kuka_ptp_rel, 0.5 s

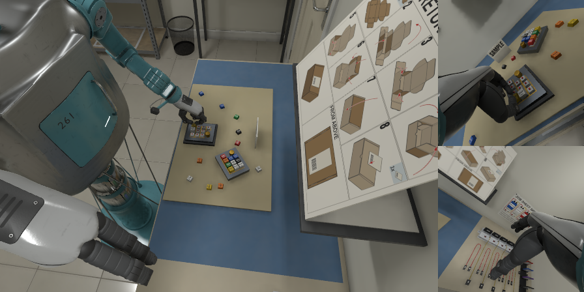R joints 126 54 -80 97 -92 97 -137, 472 -287 529, 0 0 -100, 100 0 0, 96, tips 15 -12 123, 21 106 124, 4 106 125. L joints -17 31 -18 136 -6 -78 47, 314 251 43, 0 0 -100, -97 -23 0, 0, tips 17 -36 106, 18 -58 108, 6 -43 74. Torso joints 405. Base. Camera 628 -307 818, -20 52 -83, 95 32 -3

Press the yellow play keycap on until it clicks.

L: PTP_REL {A1 -0.33, A2 -0.07, A3 -0.08, A4 -0.62, A5 -0.32, A6 0.86, A7 0.16}
L: SET_thumb({thumb_x 0.4, thumb_y -3.4, thumb_z -2.7})
L: SET_index({index_x 1.2, index_y 5.4, index_z -2.1})
L: SET_middle({middle_x 0.1, middle_y 0.4, middle_z -0.6})
